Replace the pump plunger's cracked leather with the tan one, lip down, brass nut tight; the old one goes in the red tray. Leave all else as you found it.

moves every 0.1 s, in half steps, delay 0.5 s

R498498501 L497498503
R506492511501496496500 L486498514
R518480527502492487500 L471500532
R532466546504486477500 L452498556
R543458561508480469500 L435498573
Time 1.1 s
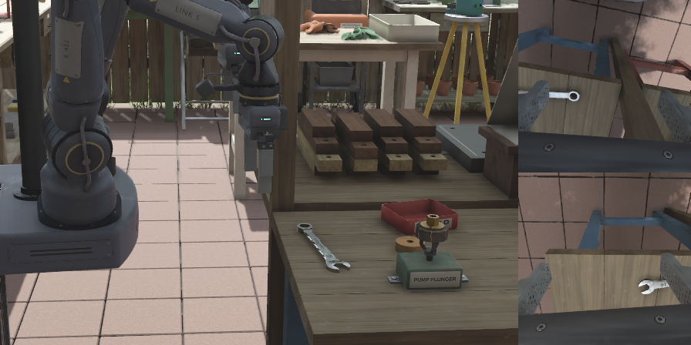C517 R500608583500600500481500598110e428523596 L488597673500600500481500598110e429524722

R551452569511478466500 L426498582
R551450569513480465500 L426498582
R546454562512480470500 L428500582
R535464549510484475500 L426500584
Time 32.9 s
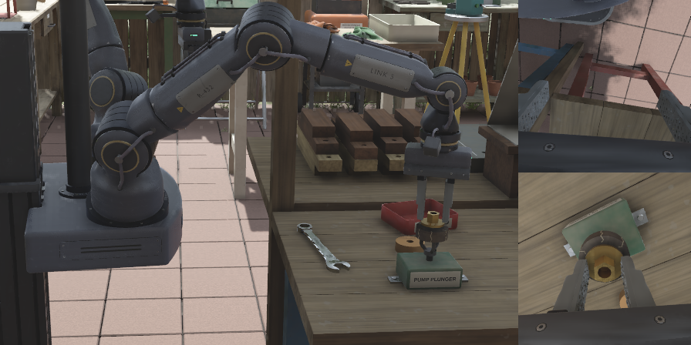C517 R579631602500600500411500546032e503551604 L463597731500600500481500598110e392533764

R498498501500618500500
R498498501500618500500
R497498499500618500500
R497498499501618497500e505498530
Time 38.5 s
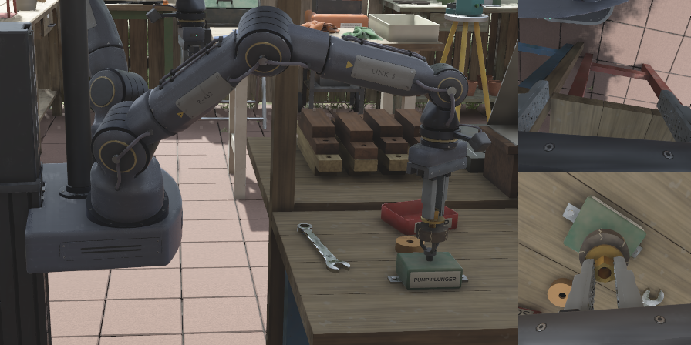C517 R578628602500600500426500433018e502552599 L463597731500600500481500598110e392534764

R458524543500540500500
R465540534500538500500
R469552531502538499500
R472558527502538499500
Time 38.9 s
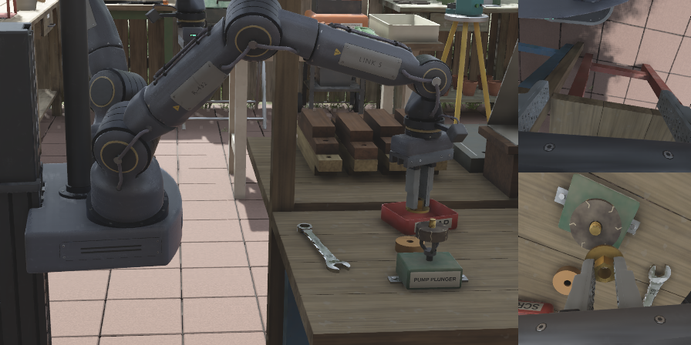C517 R570627611500600500413500451018e496545601 L462597731500600500481500598110e392534764

R473558525500538500500
R476558522500532500500
R483556517500524500500
R489552510500516500500
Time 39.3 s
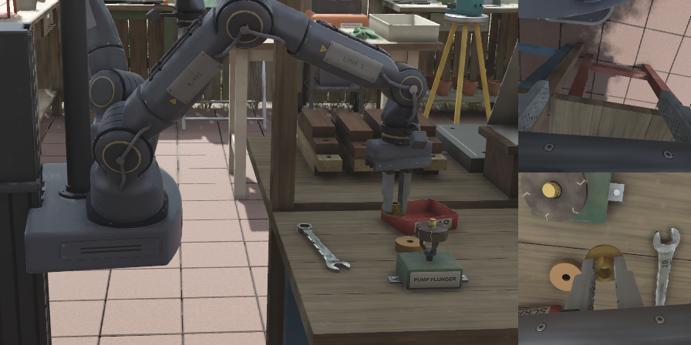C517 R562635619500600500403500478018e494542604 L463597732500600500481500598110e392534764

R493546505500508500500
R496542501
R497538499
R497522499
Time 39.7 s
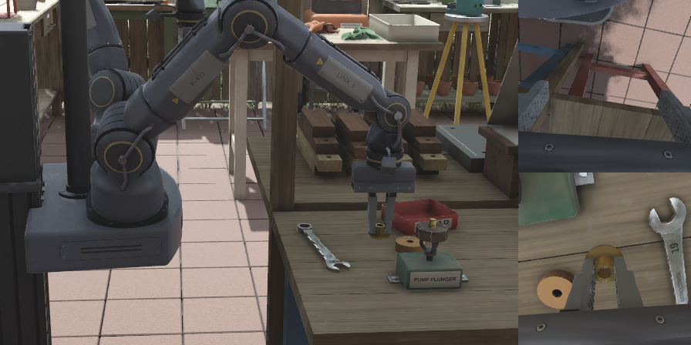C517 R558648623500600500400500501018e497543606 L463597732500600500481500598110e392534764

hold
hold
R498502501500500500520
hold
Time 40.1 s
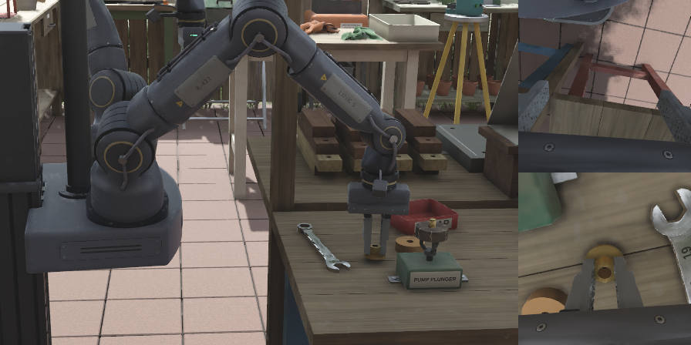C517 R557658624500600500400500505018e501547607 L463597732500600500481500598110e392534764

hold
hold
hold
hold
R497484499
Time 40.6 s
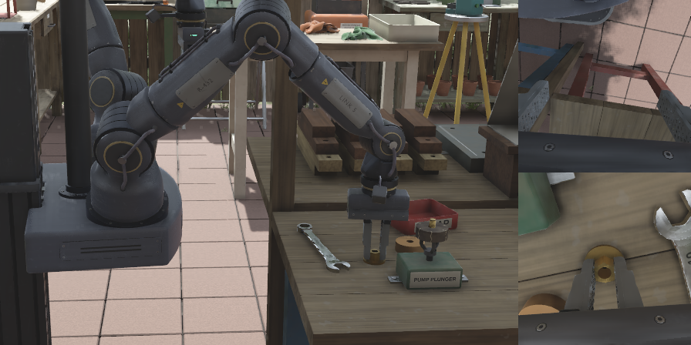C517 R557659624500600500400500505022e501548607 L462597732500600500481500598110e392534764

R498460501
R500438500
R504426494
R515422482500500500540
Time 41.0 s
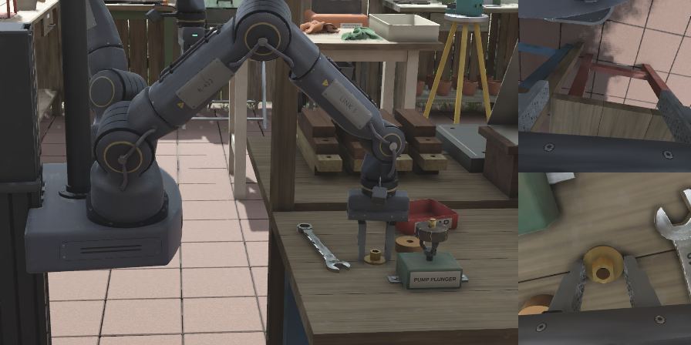C517 R557659624500600500400500505038e501548607 L463597732500600500481500598110e392534764

R532420465
R549422448
R558430436
R565444432
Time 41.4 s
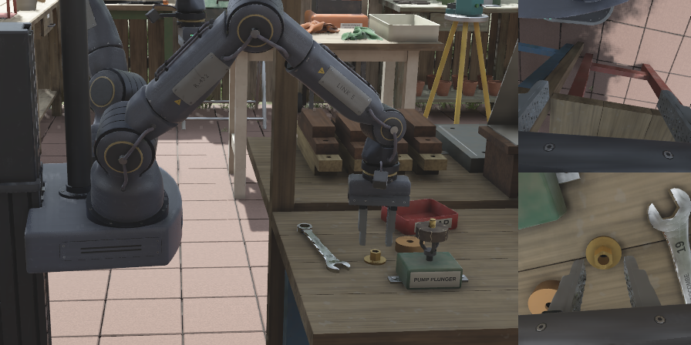C517 R558648624500600500400500505038e496543607 L462597732500600500481500598110e392534764

R565464432
R552494445
R527530469
R507550489
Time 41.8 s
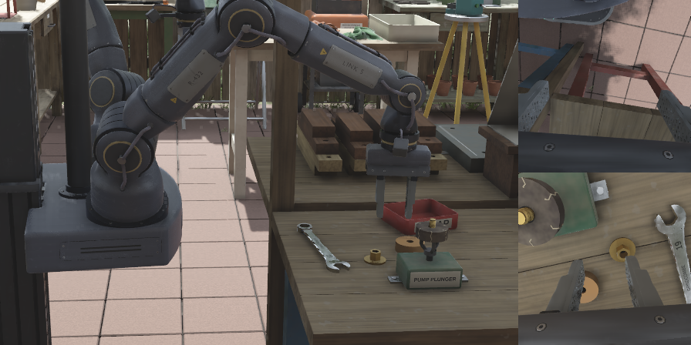C517 R568631614500600500400500505055e496543604 L463597732500600500481500598110e392534764

R499554498
R498540501
R498518501
hold
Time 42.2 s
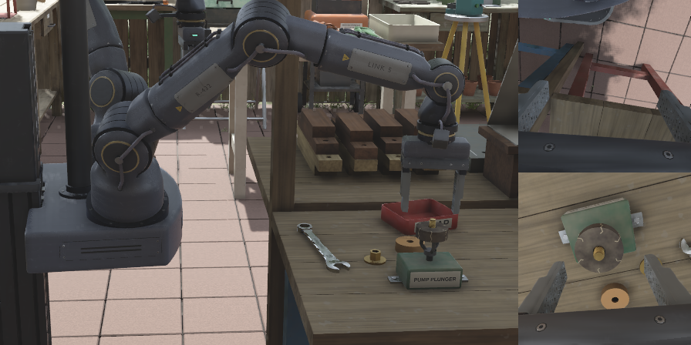C517 R578630602499600500400499505078e503551602 L463597731500600500481500598110e392534764

hold
R498498501500500500497
hold
hold
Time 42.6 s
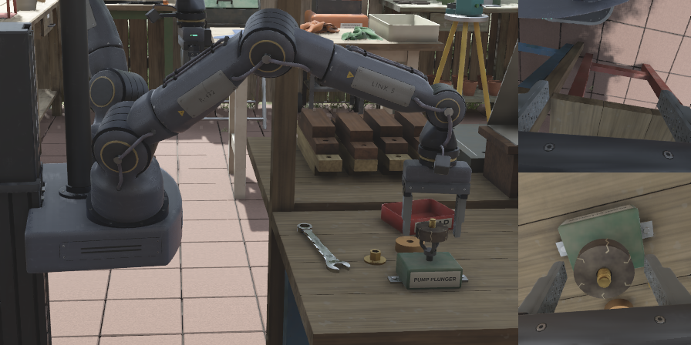C517 R578639602500600500400500505078e504554602 L463597731500600500481500598110e392534764

R498498501499500498497
hold
R498498501500500500497
hold
R497498499500500500497
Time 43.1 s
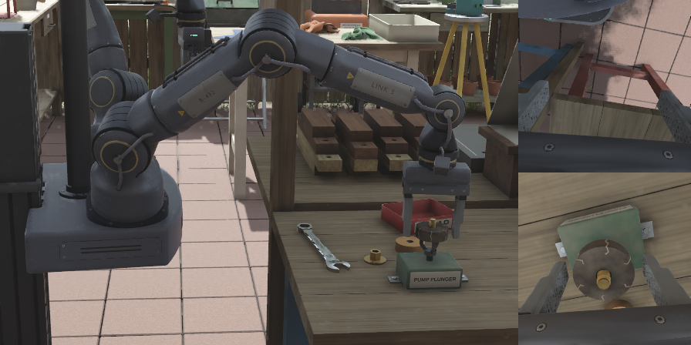C517 R578639602500600500400500505075e505554602 L463597731500600500481500598110e392534764

hold
R498498501500500500497
R498498501
R498498501500500500497
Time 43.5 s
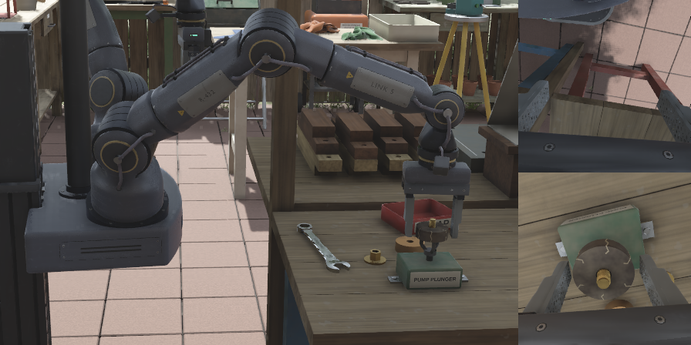C517 R578639602500600500400500505069e504554602 L463597731500600500481500598110e392534764

hold
R498498501500500500497
hold
R498498501500500500497
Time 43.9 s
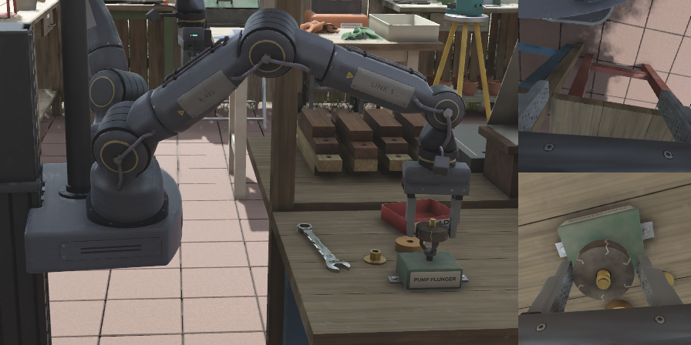C517 R578639602500600500400500505063e504554602 L463597731500600500481500598110e392534764

hold
R498498501500500500497
hold
hold
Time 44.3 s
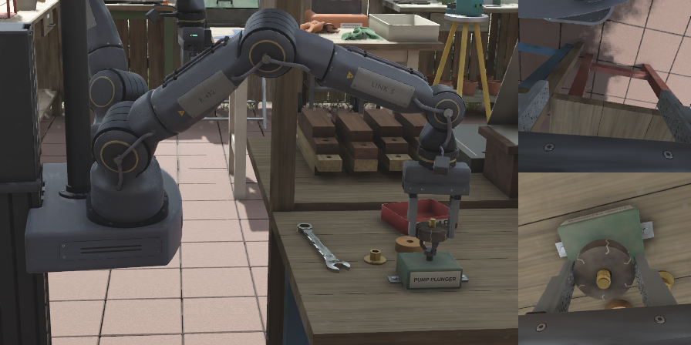C517 R578639602500600500400500505057e504554602 L463597731500600500481500598110e392534764

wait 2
R497474499
R498448501
R498430505
R499432515
R504462547
R509496582
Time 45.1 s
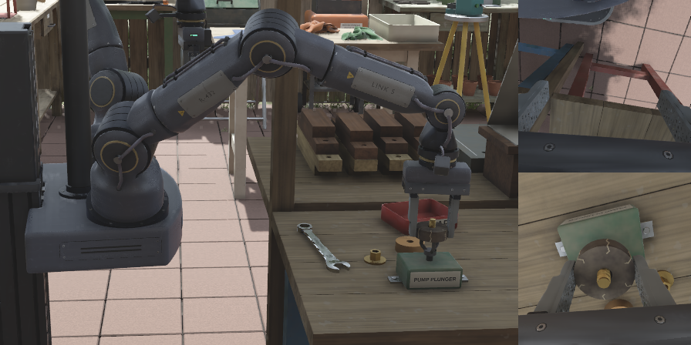C517 R578638602499600500400499505055e504553602 L463597731500600500481500598110e392534764

R510522603
R510530605
R509534607
R509536607
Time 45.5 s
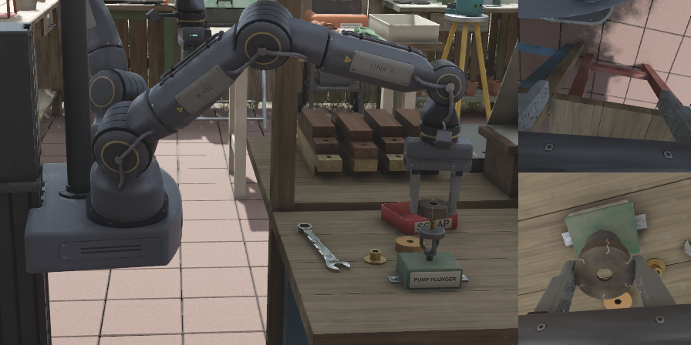C517 R579625605500600500400500505055e502550604 L462597731500600500481500598110e392534764

R509536605
R510536605
R510536603
R510536603
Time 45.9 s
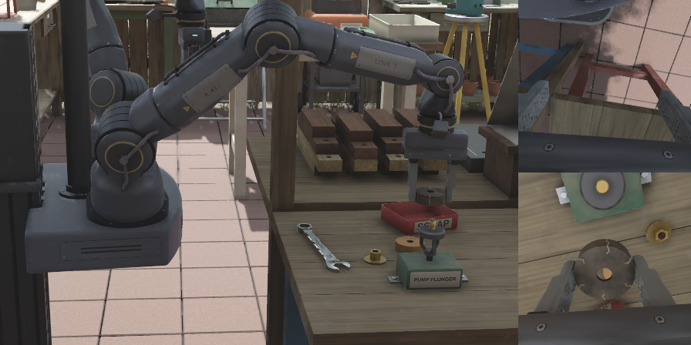C517 R581630626499600500400499505055e507553614 L463597732500600500481500598110e392534764

R510534605
R510532598
R507528583
R504522564
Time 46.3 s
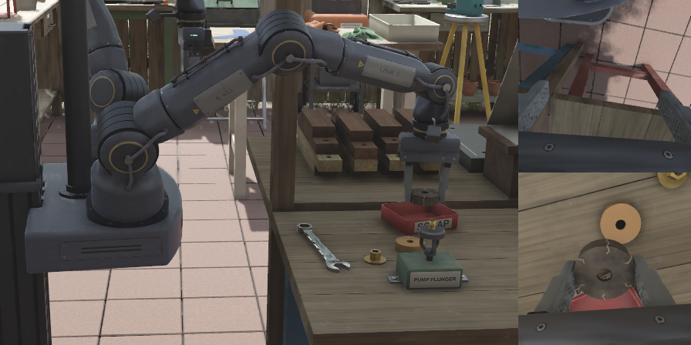C517 R584638649499600500400499505055e513559627 L463597732500600500481500598110e392534764

R502510533
hold
R499498498
hold
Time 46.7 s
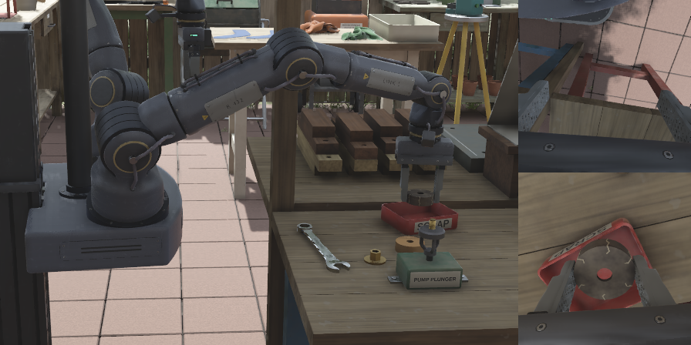C517 R586646670499600500400499505055e517570641 L463597732500600500481500598110e391534764

R499502498
R499512492
R498524488501500497500
R498532490
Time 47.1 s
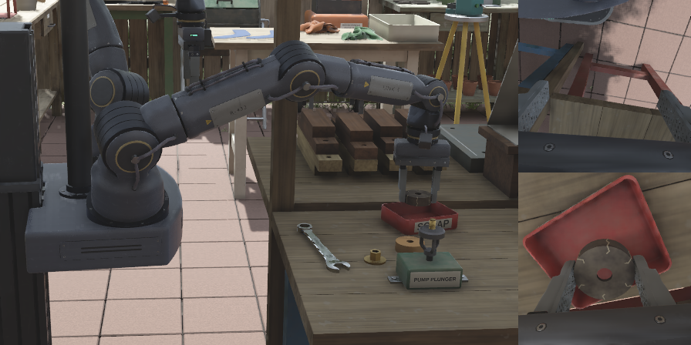C517 R587648677499600500400500505055e518573644 L462597732500600500481500598110e391534764

R498534494
R497534497
R497530499500500500507
R499518498
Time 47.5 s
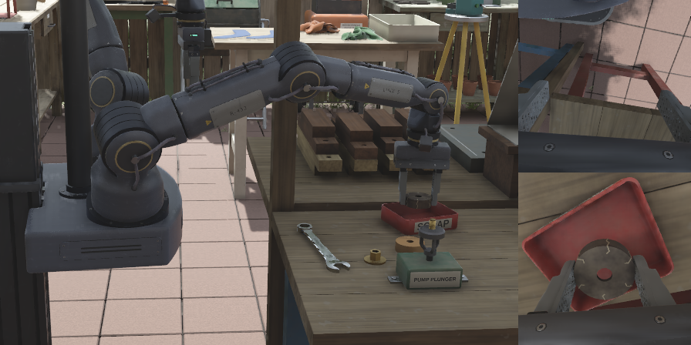C517 R587651676500600500400500505055e518573643 L463597732500600500481500598110e391534764

hold
hold
R497500499
hold
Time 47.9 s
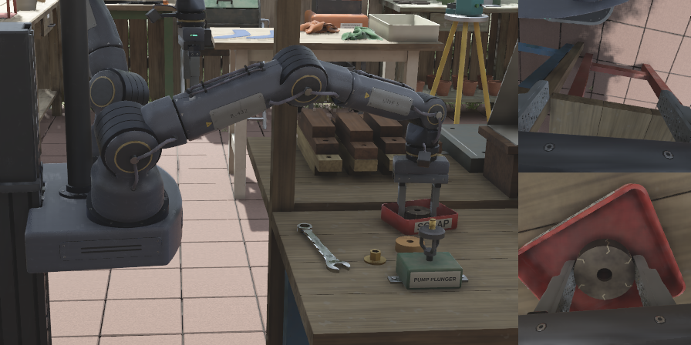C517 R587658675500600500400500505055e519576643 L463597732500600500481500598110e391534764

hold
hold
R497476499
R497450499
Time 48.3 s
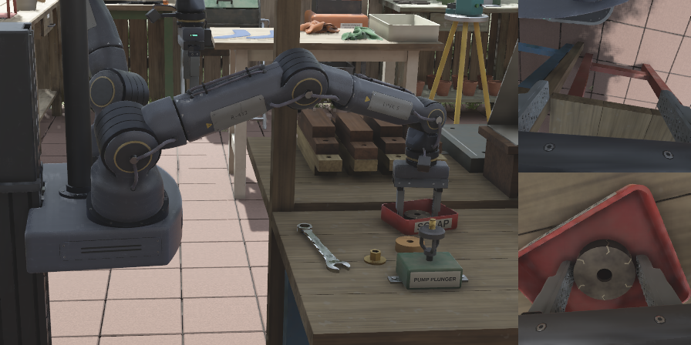C517 R587659675500600500400500505062e519576643 L463597732500600500481500598110e391534764

R499432496
R496432489500500500518
R488456462
R479484431
R472502406
R469510398
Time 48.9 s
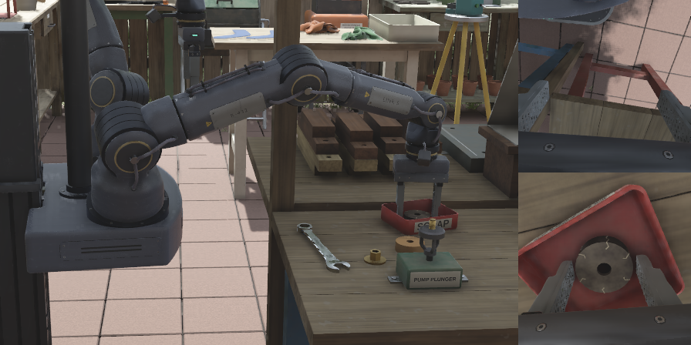C517 R587652675500600500400500505062e518572642 L463597732500600500481500598110e391534764

R470514400
R472514406
R476512417
R483508440
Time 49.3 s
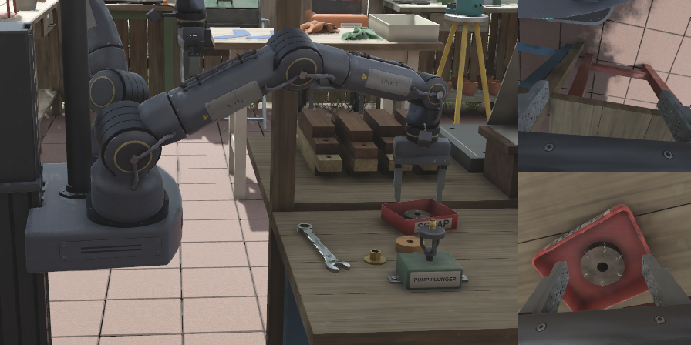C517 R584645665501600500400501505080e514562632 L463597732500600500481500598110e391534764

R488504466
hold
hold
hold
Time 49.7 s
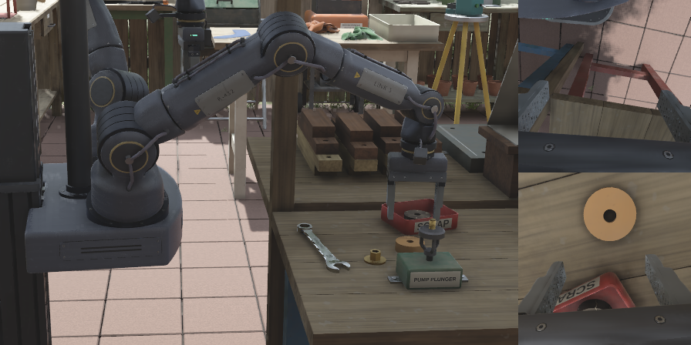C517 R578648644501600500400501505080e510556619 L462597732500600500481500598110e392534764

R500518500500500500497
R500538500500500500496
R500550500
R498544501
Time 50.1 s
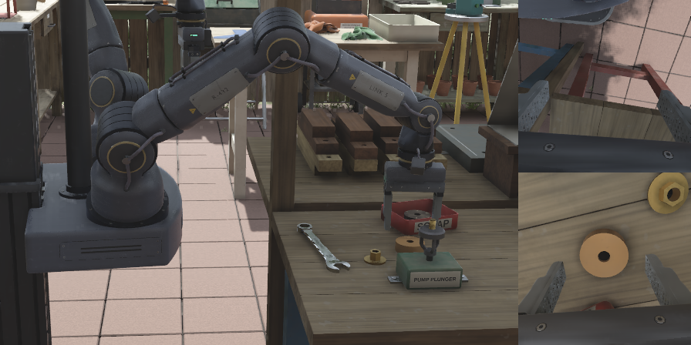C517 R576649638500600500400500505080e509555617 L463597732500600500481500598110e392534764

R498526501
R497508499
hold
R497498499500500500497
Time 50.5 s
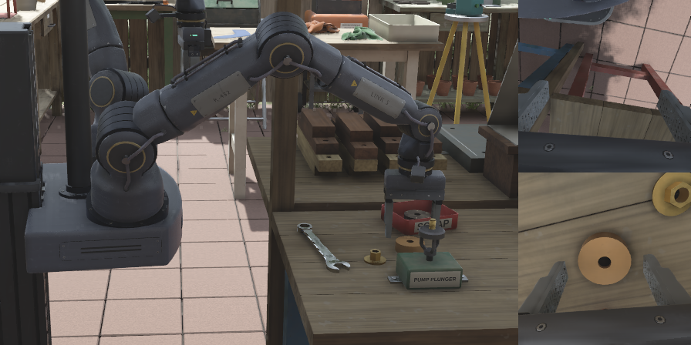C517 R577656638500600500400500505076e512558617 L463597732500600500481500598110e392534764

R498498501
hold
hold
hold
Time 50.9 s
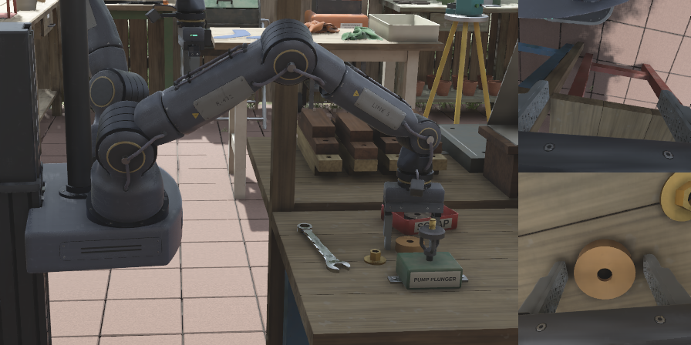C517 R577660638500600500400500505076e513560618 L462597732500600500481500598110e392534764

R498498501500500500497
hold
R499498498500500500497
R499498498
R497498499500500500497
hold
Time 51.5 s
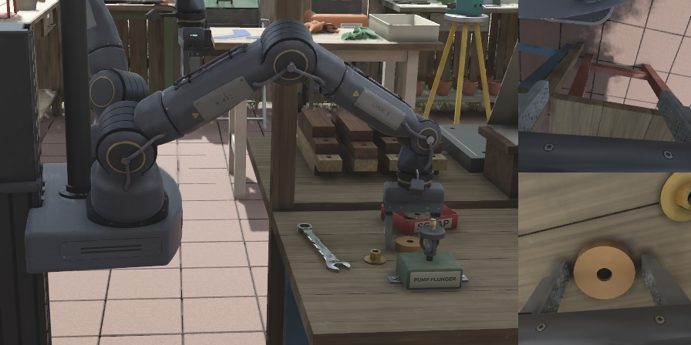C517 R577660638500600500400500505070e513560618 L463597732500600500481500598110e392534764

R498498501500500500497
hold
R498500501500500500497
hold
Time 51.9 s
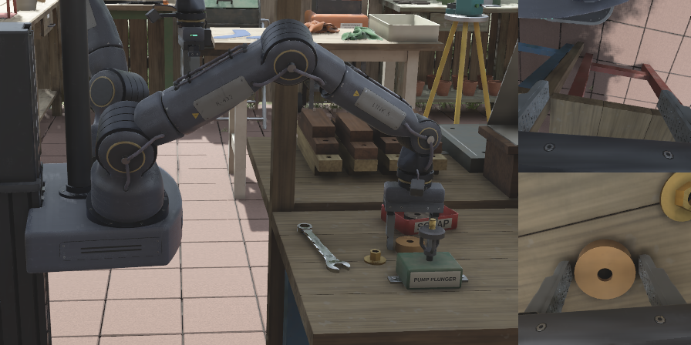C517 R577660638500600500400500505064e513560618 L463597732500600500481500598110e392534764

R499498498500500500497
hold
R497498499500500500497
hold
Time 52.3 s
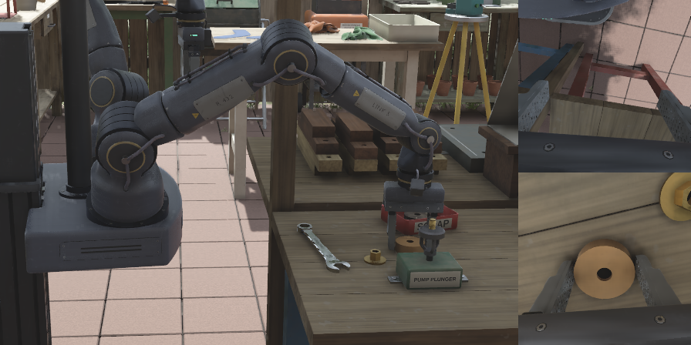C517 R577660638500600500400500505058e513560618 L463597732500600500481500598110e392534764

hold
R500498500499500498497
hold
hold
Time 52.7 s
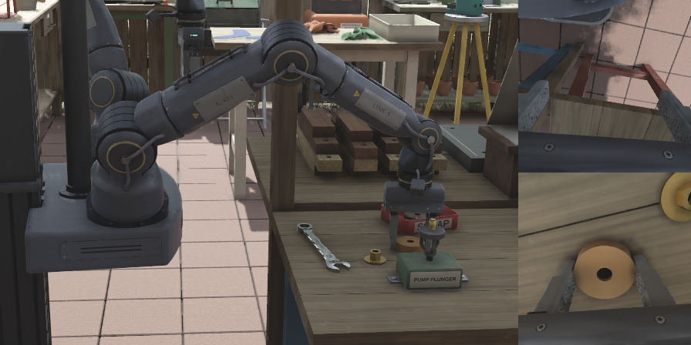C517 R577660638500600500400500505054e513560618 L463597732500600500481500598110e392534764

hold
R497476499
R497452497
R498436484
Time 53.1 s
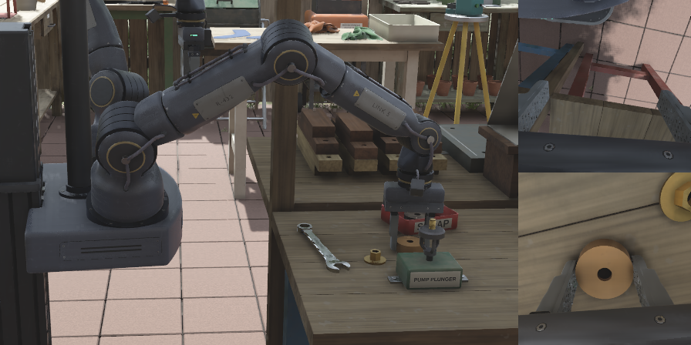C517 R577660638500600500400500505052e513560618 L463597732500600500481500598110e392534764

R500430466
R502426446
R501424434
R503426427
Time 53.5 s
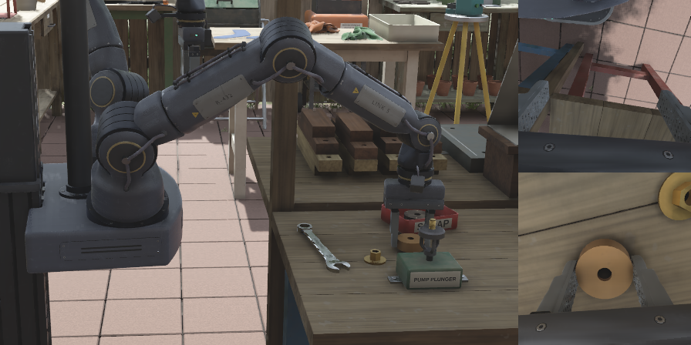C517 R577655638500600500400500505052e511557617 L463597732500600500481500598110e392534764

R502430425
R502440416
R503454414
R502480425
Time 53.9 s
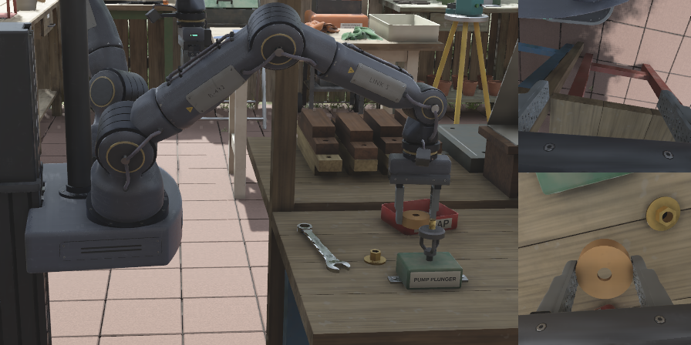C517 R577639627500600500400500505052e506551612 L463597732500600500481500598110e392534764

R500500442
R498504467
R498500490500500500500
hold
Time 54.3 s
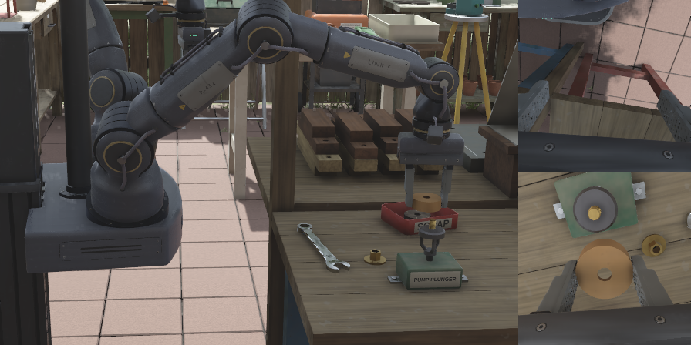C517 R578627610500600500400500505052e502549605 L462597732500600500481500598110e392534764

hold
R498512501
R498524501
R498528501
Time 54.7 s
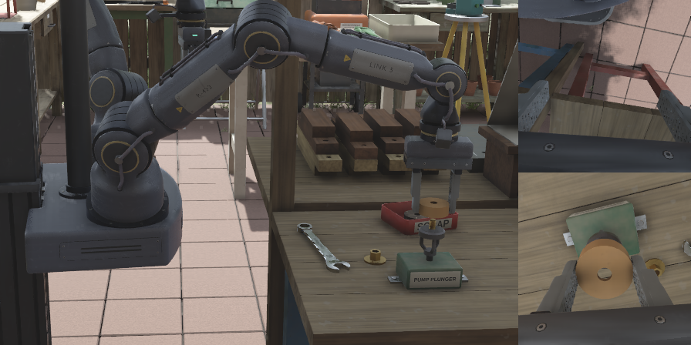C517 R578627602500600500400500505052e502550602 L463597731500600500481500598110e392534764

R498524501
R498524501
R498526501
R498526501
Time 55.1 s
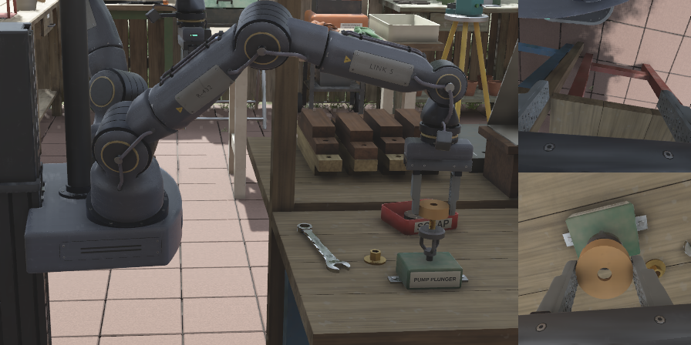C517 R579630602500600500400500505052e502551602 L463597732500600500481500598110e392534764

R498522501
R498512501
hold
R497502499
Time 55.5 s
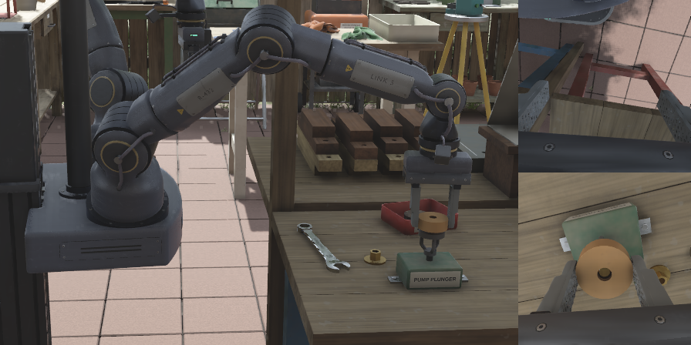C517 R579635602500600500400500505052e504553602 L463597731500600500481500598110e392534764

R497502499500500500496
R497502499500500500517
hold
hold
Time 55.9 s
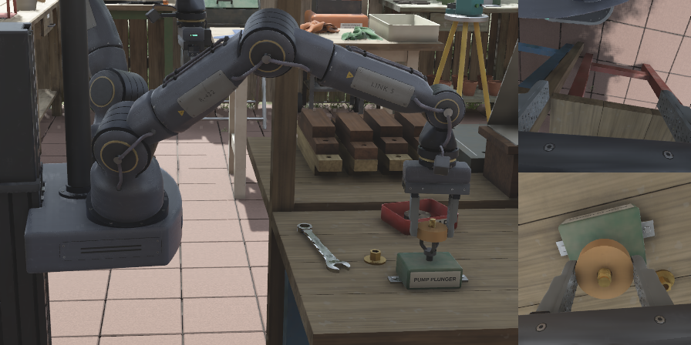C517 R579638602500600500400500505054e504554602 L462597732500600500481500598110e392534764

hold
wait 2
R498494501
R498474501
R497452503
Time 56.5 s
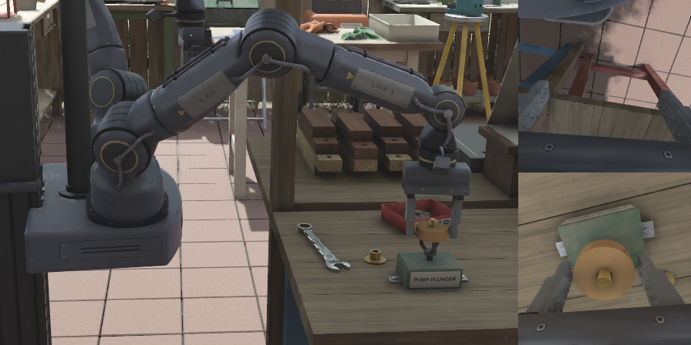C517 R579639602500600500400500505070e505554602 L463597731500600500481500598110e392534764

R490440508
R481444518500500500497
R461474540500500500496
R442508557
R436538564
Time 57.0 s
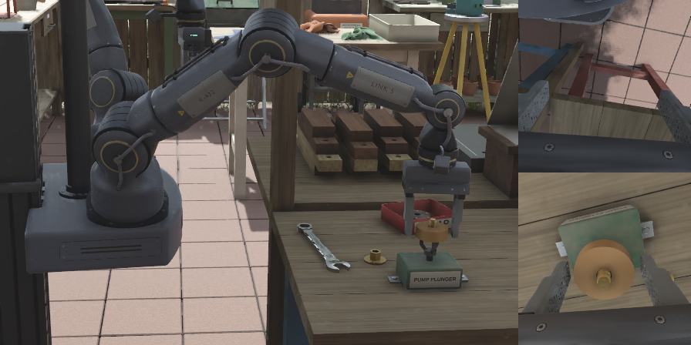C517 R579636602500600500400500505070e503552602 L463597731500600500481500598110e392534764

R440556558501500502497
R446570551
R454574544500500500497
R469566531
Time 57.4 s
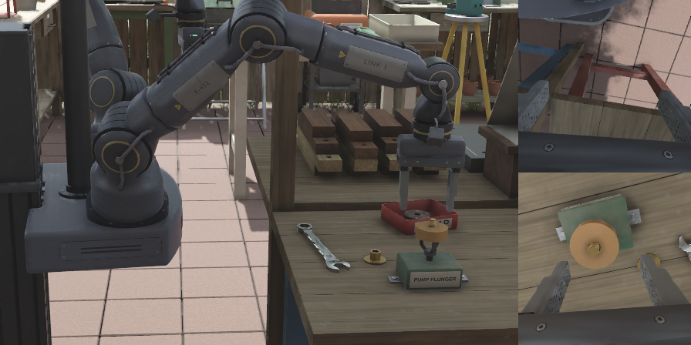C517 R573628608500600500400500505066e497544604 L463597731500600500481500598110e392534764

R479552518500500500497
R490530508
hold
hold
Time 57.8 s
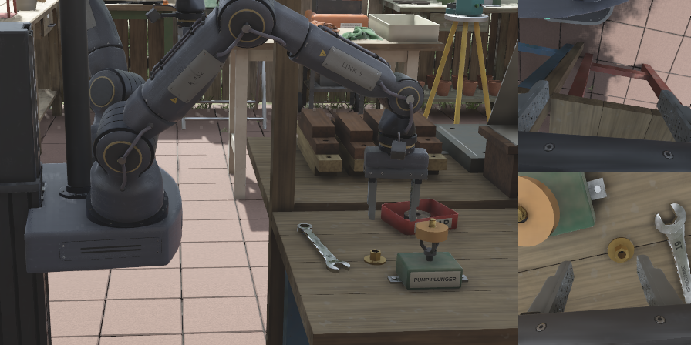C517 R561641620500600500400500505060e495542606 L463597732500600500481500598110e392534764

R497498499
R497502499500500500479
R497516499
R500532500
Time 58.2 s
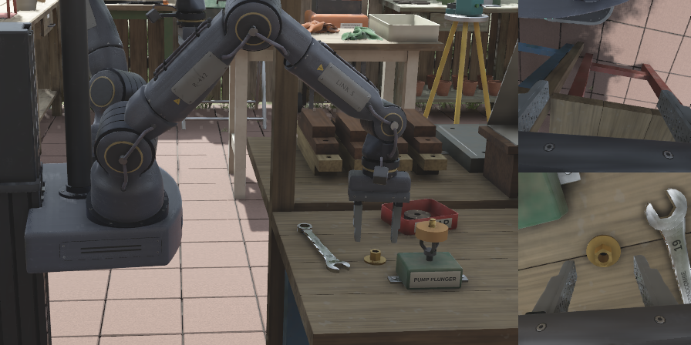C517 R557650624500600500400500505057e497544607 L463597732500600500481500598110e392534764

R500538500
R499536498
R497522499
hold
